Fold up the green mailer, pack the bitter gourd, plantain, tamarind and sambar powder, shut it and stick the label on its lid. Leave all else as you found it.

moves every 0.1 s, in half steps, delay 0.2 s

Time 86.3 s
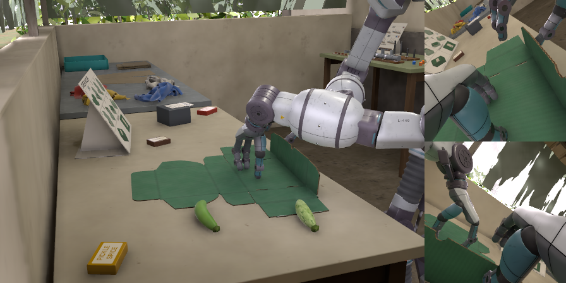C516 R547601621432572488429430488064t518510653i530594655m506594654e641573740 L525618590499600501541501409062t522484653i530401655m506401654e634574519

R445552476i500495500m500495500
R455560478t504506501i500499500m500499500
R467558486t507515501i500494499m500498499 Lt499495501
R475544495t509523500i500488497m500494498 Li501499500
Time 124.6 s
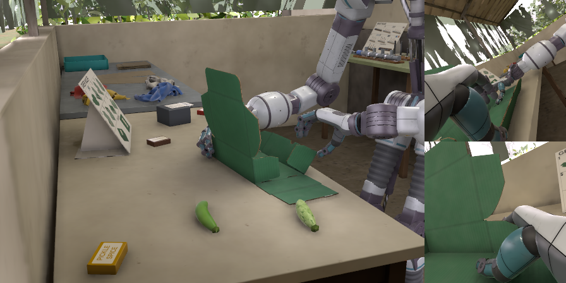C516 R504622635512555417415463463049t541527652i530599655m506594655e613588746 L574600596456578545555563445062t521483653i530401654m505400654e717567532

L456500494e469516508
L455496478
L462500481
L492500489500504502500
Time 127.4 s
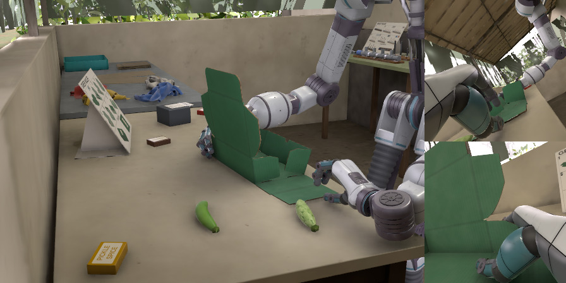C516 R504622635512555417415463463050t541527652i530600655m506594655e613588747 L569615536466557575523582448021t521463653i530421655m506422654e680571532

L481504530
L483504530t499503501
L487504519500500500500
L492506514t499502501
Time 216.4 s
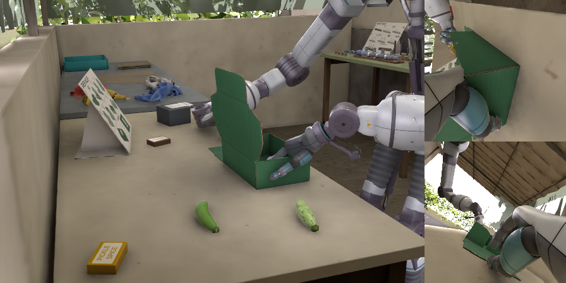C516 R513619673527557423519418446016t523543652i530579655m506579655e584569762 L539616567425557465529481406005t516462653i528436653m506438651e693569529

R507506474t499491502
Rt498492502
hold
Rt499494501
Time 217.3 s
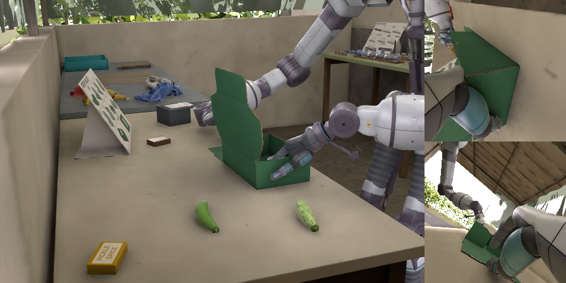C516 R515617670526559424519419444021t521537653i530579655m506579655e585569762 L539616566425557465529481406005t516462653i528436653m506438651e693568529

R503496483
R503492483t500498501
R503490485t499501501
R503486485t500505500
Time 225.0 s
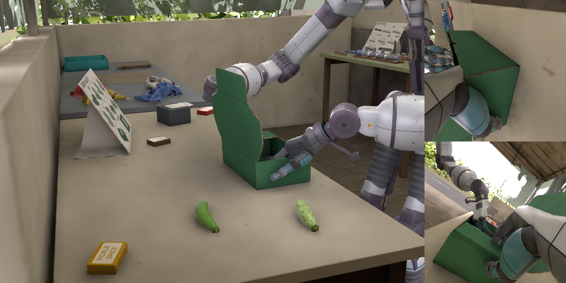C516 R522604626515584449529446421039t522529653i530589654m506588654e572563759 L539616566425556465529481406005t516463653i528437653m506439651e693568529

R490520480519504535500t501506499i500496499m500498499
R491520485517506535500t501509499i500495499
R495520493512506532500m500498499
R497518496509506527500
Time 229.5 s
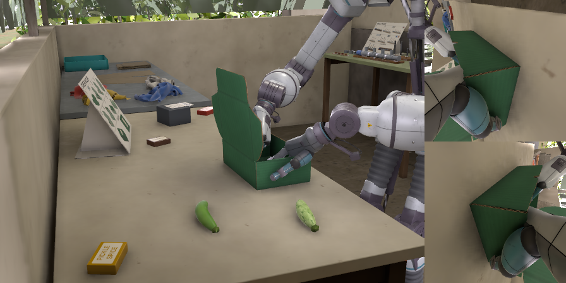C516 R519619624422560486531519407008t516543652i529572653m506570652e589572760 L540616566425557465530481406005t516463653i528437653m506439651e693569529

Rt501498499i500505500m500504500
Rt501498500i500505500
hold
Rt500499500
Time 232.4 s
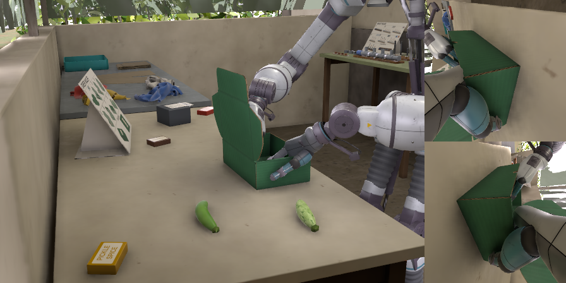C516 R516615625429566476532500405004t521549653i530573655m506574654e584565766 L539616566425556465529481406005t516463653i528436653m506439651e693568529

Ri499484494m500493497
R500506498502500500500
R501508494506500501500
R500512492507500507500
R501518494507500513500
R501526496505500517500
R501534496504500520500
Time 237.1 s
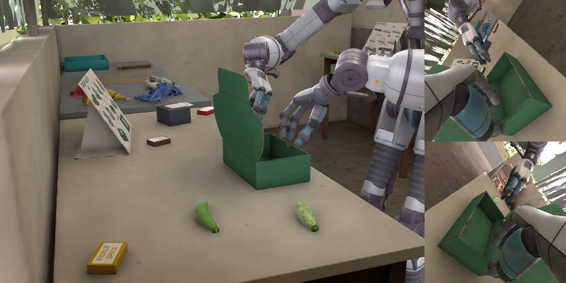C516 R529590632462590478528489405034t521531653i530585655m506585655e572548775 L553587565456590494536512407034t521470653i530415654m506415655e691549512

R505508505 L505508503
L504508501
R502506502
hold
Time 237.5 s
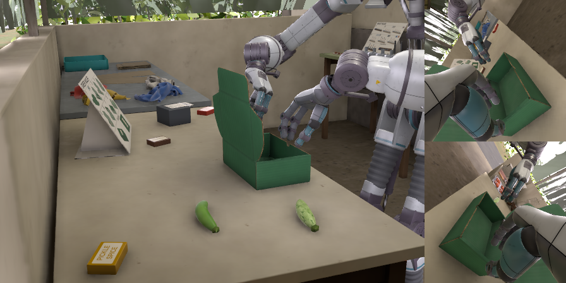C516 R530591632462590478528489405034t521531653i530585655m506585655e572548776 L554587565456590494536512407034t521470653i530415654m506415655e692550512

hold
R500502500 L500500502
R500498500e496506501 L500498500e495506497
Re492512502 L500498500e494516491
Re489520504 Le491528487
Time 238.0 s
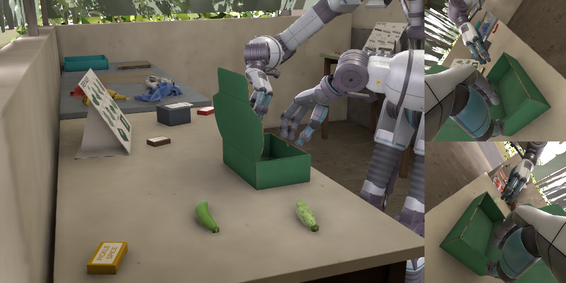C516 R530591632462590478528489405034t521531653i530585655m506585655e572548776 L554587565456590494536512407034t521470653i530415654m506415655e692550512

Re485524505 Le491532485
R498500498e482526503 L498500500e489534484
R500502500e484526503 Le489532486
R500502500e488522502 L500502500e490528490
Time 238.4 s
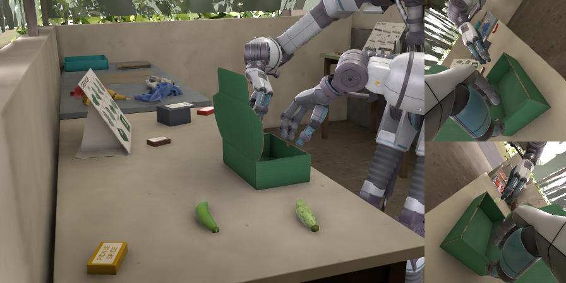C516 R530591632462590478528489405034t521531653i530585655m506585655e570551776 L554588565457590494536512408034t521470653i530415654m506415655e691554510

R500502500e492514502 L500502500e493520493
hold
hold
hold
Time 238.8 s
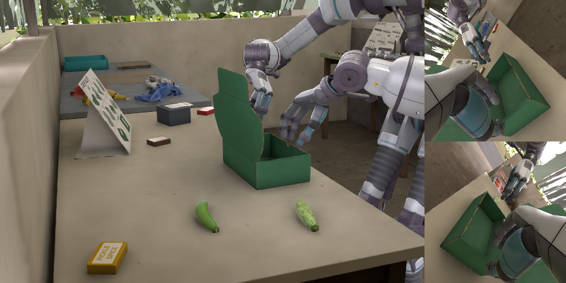C516 R530591632462590478528489405034t521531653i530585655m506585655e567556777 L554588565456590494536512407034t521470653i530415654m506415655e689560507

hold
hold
R464504537503494493500t500499500 L531498458508488490500
R426508573508488488500t500496500i500504500m500504500 L561494415517476481500
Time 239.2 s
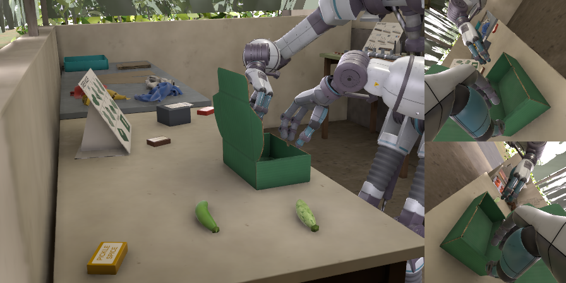C516 R530591632462590478528489405034t521531653i530585655m506585655e567556777 L554588565456590494536512407034t521470653i530415654m506415655e689560507

R400506592510486486500t500492500i500507500m500507500e475408539 L579490391522470477500
R401510588509486484500t500490500i500510500m500510500 L580496395522470477500
R395506581511486484500t500489500i500511500m500511500 L577496394522470477500
R390506574512486486500t500488500i500511500m500511500 L575496392522470475500
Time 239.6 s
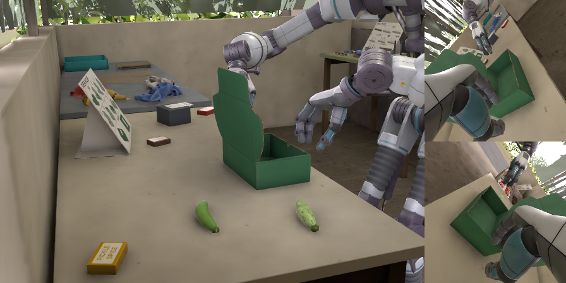C516 R516593646470593480535491407044t521526653i530590655m506590655e563542783 L567587549468595499552516416034t521470653i530415654m506415655e701552504

R387508570512486486500t500488500i500511500m500511500 L575496392522470475500
R384510567514488487500t500488500i500511500m500511500 L570496399518472478500
R383508561514488487500i500508500m500509500 L547496436512482486500
R382506555516486487500 L518500476505492493500
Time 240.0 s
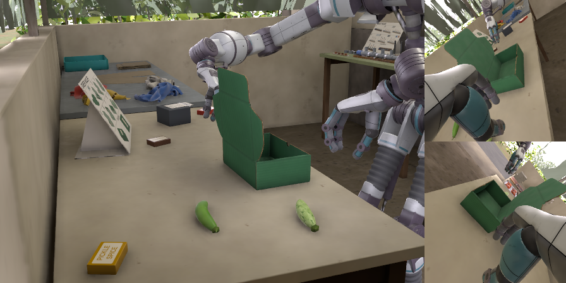C516 R494594662482597483543492410071t521512653i530604655m506604655e559539781 L583585527483598509571518432034t521470653i530415654m506415655e719537500

R377508548516486489500
R372508543516486489500
R377512538516486489500
R386516532517486491500
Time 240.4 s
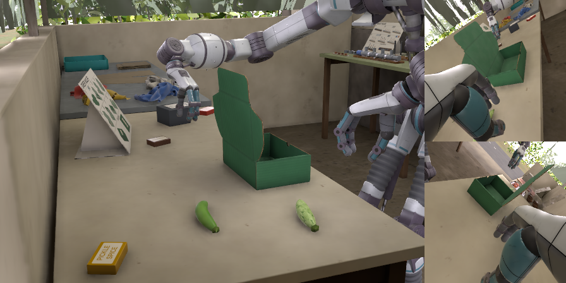C516 R470595674492599490552495414084t521506653i530610655m506611655e548544767 L587585522487599512576517437034t521470653i530415654m506415655e724531500

R411538525515490493500
R436556518512494498500
R467546510
R487518505
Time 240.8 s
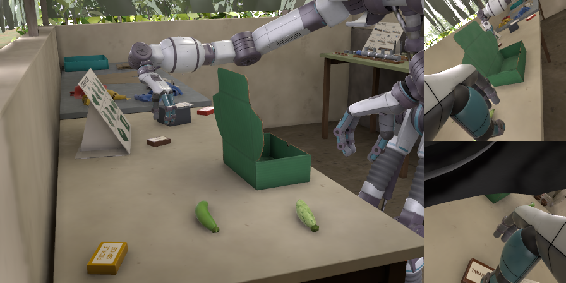C516 R450601681501600497559497419084t521506653i530610655m506611655e532543743 L587585522487599511576517437034t521470653i530415654m506415655e723531500

R498500500504500501500
L502500500
hold
hold
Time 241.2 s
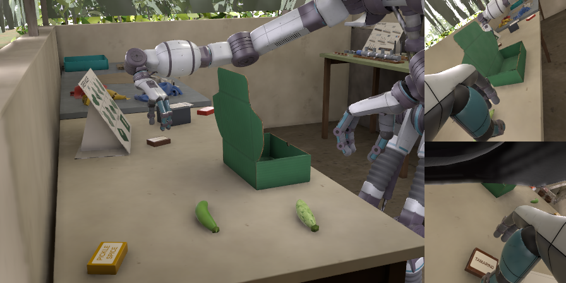C516 R447605682501600499559499419084t521506653i530610655m506611655e530543737 L587585522487599511576517437034t521470653i530415654m506415655e723531500

hold
L500498500
R498498500 L498496500
L498496498
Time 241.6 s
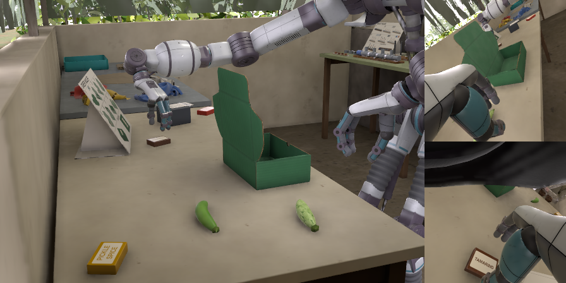C516 R447605682500600500559500419084t521506653i530610655m506611655e530543737 L587585522487599511576517437034t521470653i530415654m506415655e724531500

hold
hold
hold
R494532499500498500500 L500500502
R489562498500494500500
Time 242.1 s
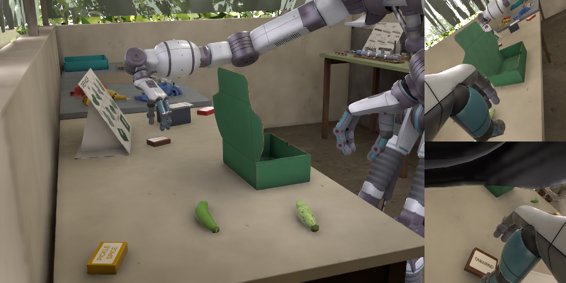C516 R446605682500600500559500419084t521506653i530610655m506611655e529543737 L587585522487599511576517437034t521470653i530415654m506415655e723531499

R491574496
R495560497t500501500i500501500m500498500
R500542500t500503500i500498500m500497500
R502526500t500504500i500500499m500499499
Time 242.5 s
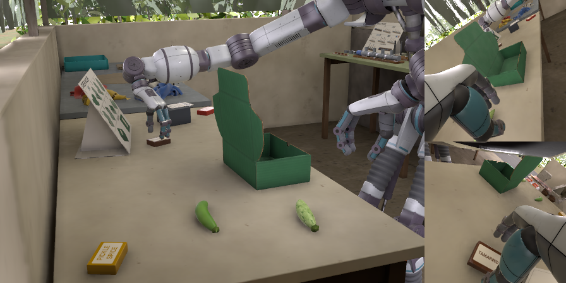C516 R445614681501600500561499421084t521506653i530610655m506611655e528545730 L587585522487599511576517437034t521470653i530415654m506415655e723531499

R500512500t500501500i500501500m500499500
R500506500i500499500m500499500
R500502500t500503500i500497500m500498500
Rt501509500i500493500m500497500
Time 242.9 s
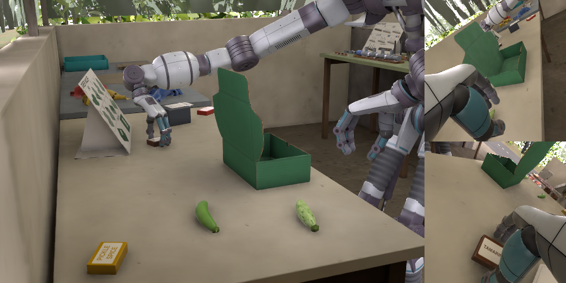C516 R445621681501600500561499421080t521509653i530610655m506609654e528546728 L587584522487599511576517437034t521470653i530415654m506415655e723531499

Rt500502500i500500499 L500500500
Rt500503500i500498500m500495500
Rt500503500i500496500m500495500
Rm500495500
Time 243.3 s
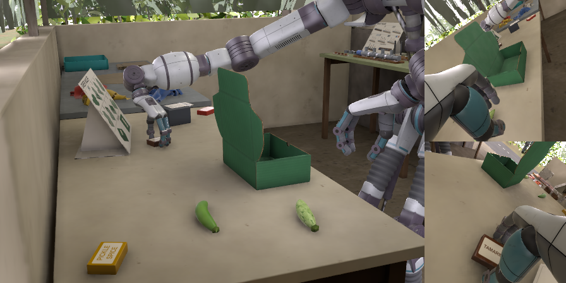C516 R445621681500600500561500421072t522513653i530605655m506606655e528547728 L587584522487599511576517437034t521470653i530415654m506415655e723531499

Ri500495500m500495500
Rt500503500i500495500m500495500
Rt500503500i500495500m500495500
Rt500504500i500495500m500495500
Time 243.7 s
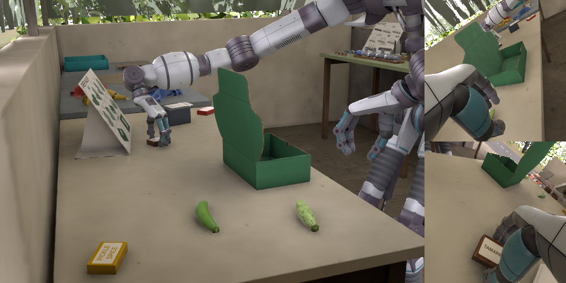C516 R445621681500600500561500421065t522515653i530602655m506601655e528547728 L587584522487599511576517437034t521470653i530415654m506415655e723531499

Rt500504500i500495500m500495500
Rt500504500i500495500m500495500
Rt500504500i500495500m500494500
Rt500504500i500495500m500499500
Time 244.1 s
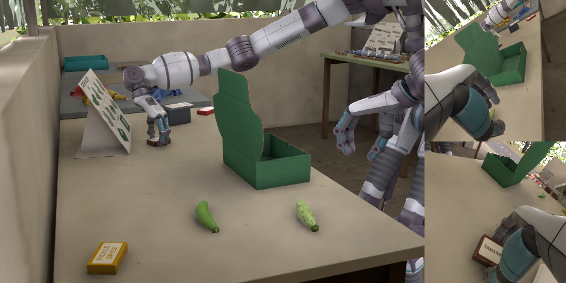C516 R445621681500600500561500421056t522518653i530596655m506595655e528547728 L587584522487599511576517437034t521470653i530415654m506415655e723531499

Rt500500499i500495500
Rt500506499i500497499m500497499
Rt500513498i500493498m500494498
Rt501520497i500490498m500493498
hold
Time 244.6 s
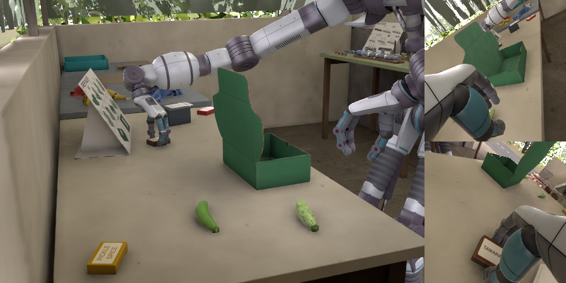C516 R445621681500600500561500421052t522519653i530591655m506592655e528547728 L587584522487599511576517437034t521470653i530415654m506415655e723531499

Ri500489498
Rm500493498
hold
hold
hold
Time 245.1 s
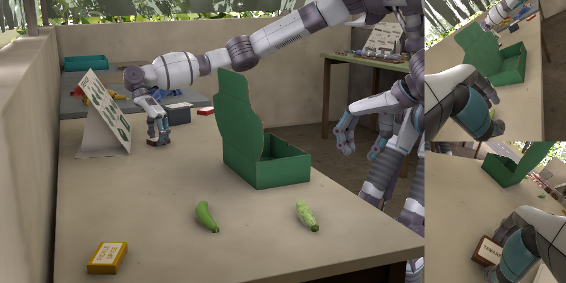C516 R445621681500600500561500421050t522520653i530590654m506591654e528547728 L587584522487599511576517437034t521470653i530415654m506415655e723531499

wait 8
R502498500
hold
hold
hold
R500466500e497486519
R500434498
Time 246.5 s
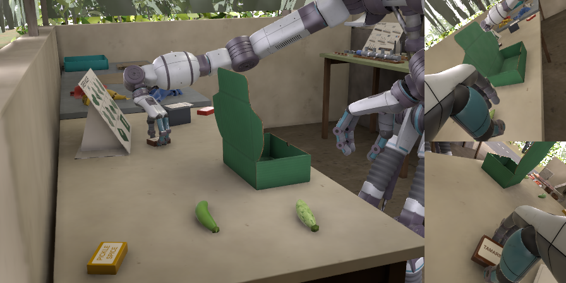C516 R445621681500600500561500421050t522520653i530590654m506591654e528547728 L587584522487599511576517437034t521470653i530415654m506415655e723531499

R504412489
R511416473
R515416450500504500500
R519418431498506498500
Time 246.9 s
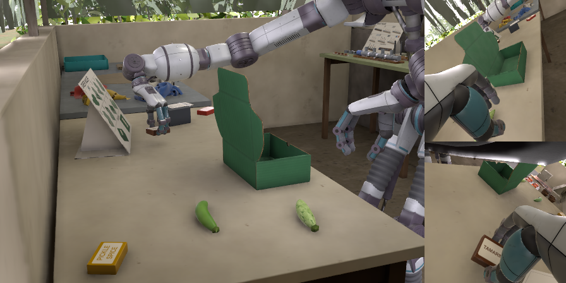C516 R446608680500600500561500421050t522520653i530590654m506591654e528544733 L587584522487599511576517437034t521470653i530415654m506415655e723531499

R523418418498506498500
R526418414498506498500
R528418411498506498500e489488484
R533422416498506498500
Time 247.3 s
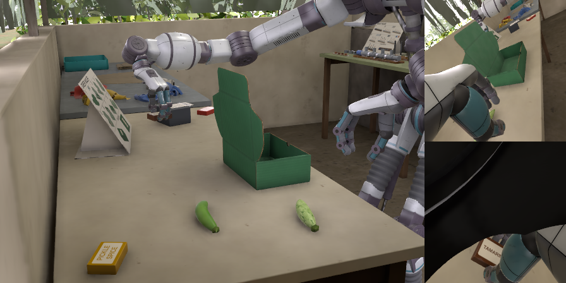C516 R450591665500600500558500419050t522520653i530590654m506591654e528542734 L587585522487599511576517437034t521470653i530415654m506415655e723531499

R545434434498506498500
R561450456498506498500
R583470486497506496500
R602484511497506496500
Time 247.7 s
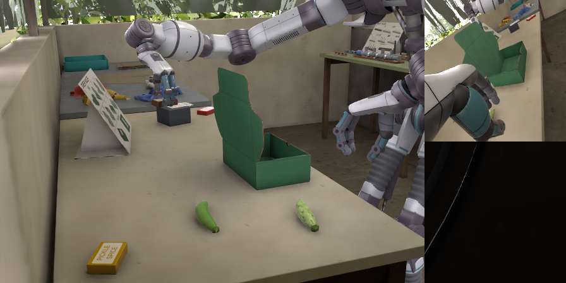C516 R458576649500600499555499416050t522520653i530590654m506591654e526540732 L587585522487599511576517437034t521470653i530415654m506415655e723531499

R615496529498506498500
R621500534498506498500e557502609
R621502534497506496500e559490607
R621502534497506496500e560482603
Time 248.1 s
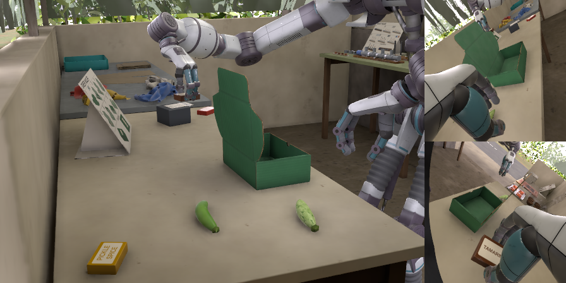C516 R479572651500600499551499414050t522520653i530590654m506591654e534544746 L587584522487599511576517437034t521470653i530415654m506415655e723531499

R620502532497506496500e562474600
R617506528497504496500e556464591
R608508510497504496500
R593512484497506496500
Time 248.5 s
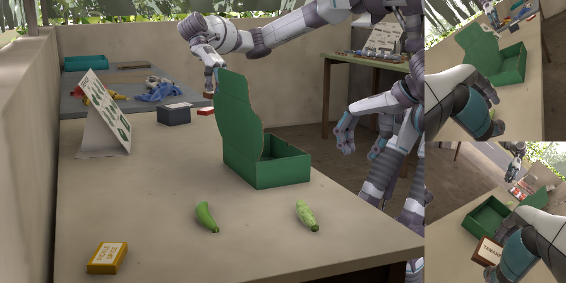C516 R504573657500600498547498412050t522520653i530590654m506591654e546540768 L587585522487598512576517437034t521470653i530415654m506415655e723531499

R571522448497506496500
R552528419497506496500
R539532397497506496500
R534532388498506498500
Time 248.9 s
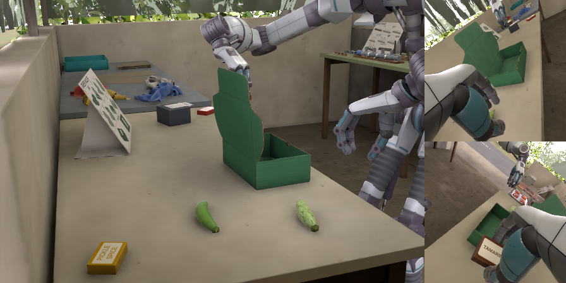C516 R521576651501600496543496410050t522520653i530590654m506591654e552538776 L587584522487599511576517437034t521470653i530415654m506415655e723531499

R535532385498506500500
R535532385498506500500
R535532385498506500500
R535532385498506500500
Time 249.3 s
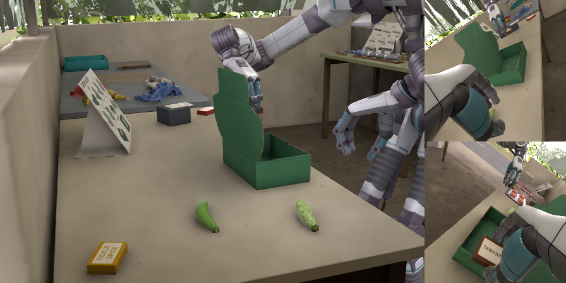C516 R529583628503600496539495408050t522520653i530590654m506591654e547553759 L587585522487599511576517437034t521470653i530415654m506415655e723531499

R535532385496506501500
R533534386496506501500
R534534388496506501500
R533532394498506500500
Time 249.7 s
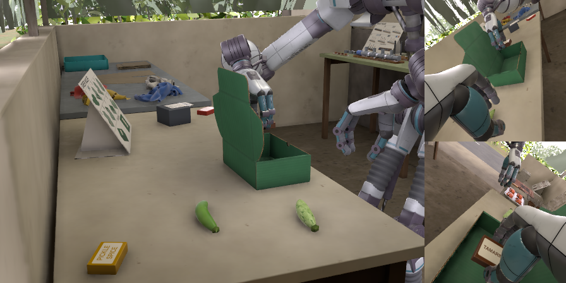C516 R536589604503600495535494407050t522520653i530590654m506591654e544565738 L587585522487599511576517437034t521470653i530415654m506415655e723531499

R521520431
hold
hold
hold
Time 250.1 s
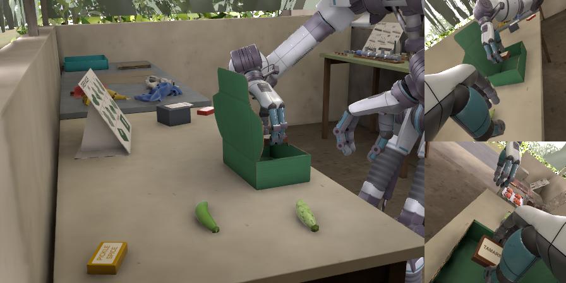C516 R541594586503600494532494406050t522520653i530590654m506591654e544573719 L587585522487599511576517437034t521470653i530415654m506415655e723531499

R500500502498500500500
hold
R500522500
R498558500
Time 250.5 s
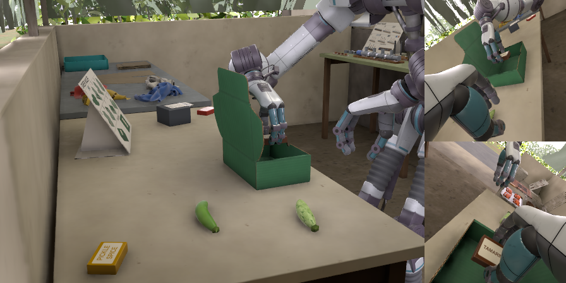C516 R541594587503600493532493406050t522520653i530590654m506591654e545573720 L587584522487599511576517437034t521470653i530415654m506415655e723531499

R500588502
R500596502
R500580502
R500554500
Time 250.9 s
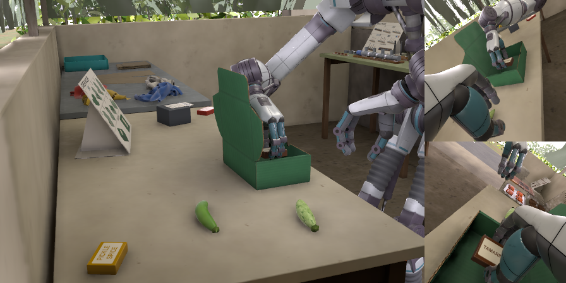C516 R541607587503600493532493406050t522520653i530590654m506591654e548576721 L587585522487599511576517437034t521470653i530415654m506415655e723531499

R500532498
R500526500
R500520502
hold
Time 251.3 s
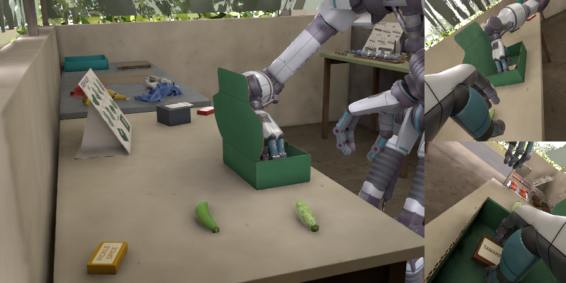C516 R541618587503600493532493406050t522520653i530590654m506591654e552579722 L587584522487599511576517437034t521470653i530415654m506415655e723531499

R500506500
hold
hold
R500506500t501509499i500494499m500497499
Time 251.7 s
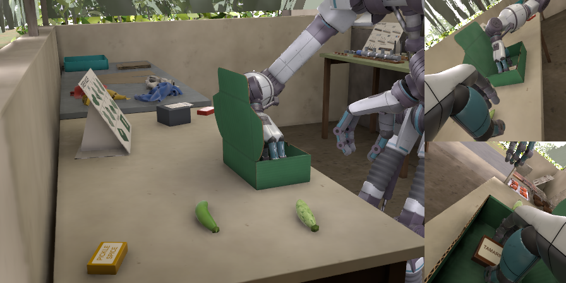C516 R541619587502600494532493406049t522521653i530590654m506591654e552579722 L587585522487599511576517437034t521470653i530415654m506415655e723531500

Rt499500500i500499500m500499500
Rt500499500i500501500m500501500
hold
Rt500499500i500501500m500501500
Rt500498500m500501500
Rt500494500i500505500m500505500
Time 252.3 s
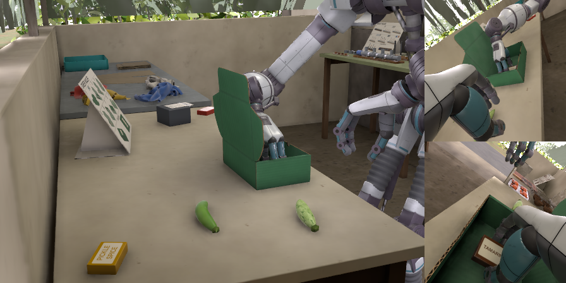C516 R541619587502600494532494406052t522520653i530593654m506593655e552579722 L587585522487599511576517437034t521470653i530415654m506415655e723531499

Rt500492501i500508500m500509500
Rt500491501i500508500m500507500
Rt500490501i500504500m500503500
hold
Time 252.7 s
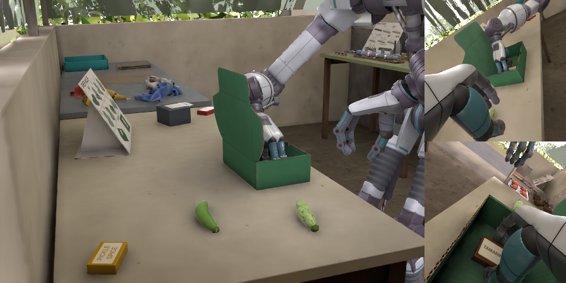C516 R541619587502600494532493406060t522519653i530599655m506599655e552580722 L587584522487599511576517437034t521470653i530415654m506415655e723531499

Rt499491500i500499500
Rt499491500
hold
Rt499492500
Rt500492500
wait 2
R499454504
R499406506
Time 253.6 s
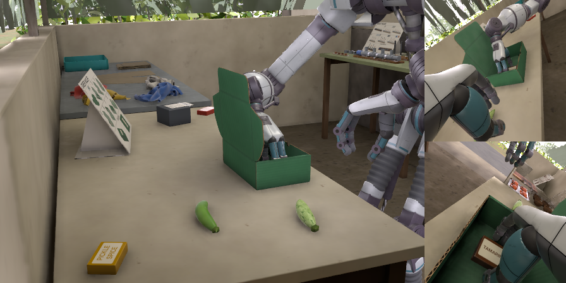C516 R541619587502600494532494406067t521513653i530601655m506601655e552580722 L587584522487599511576517437034t521470653i530415654m506415655e723531499

R496394503t500503500
R500428502t500507500
R502462500t500508500
R500476498
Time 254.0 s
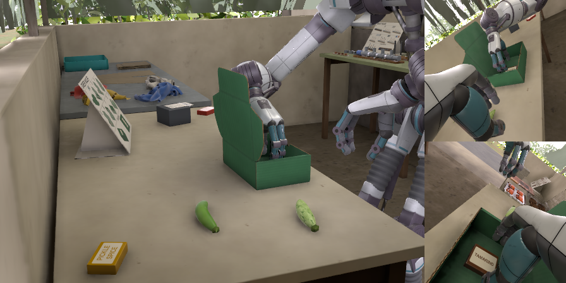C516 R541605587502600493532493406072t521508653i530600655m506601655e548576722 L587584522487599511576517437034t521470653i530415654m506415655e723531499

R500460498
R500434500
R500446500
R502480500
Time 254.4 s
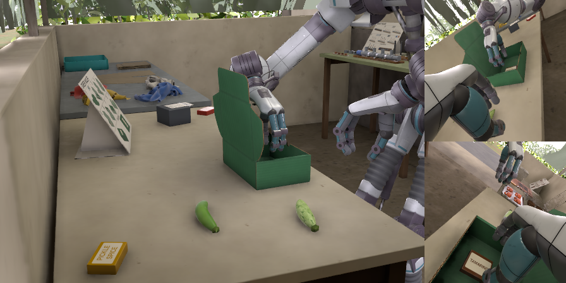C516 R541597587502600493532493406065t521515653i530600655m506601655e546574721 L587585522487599511576517437034t521470653i530415654m506415655e723531499

hold
hold
B499500499
B492505492
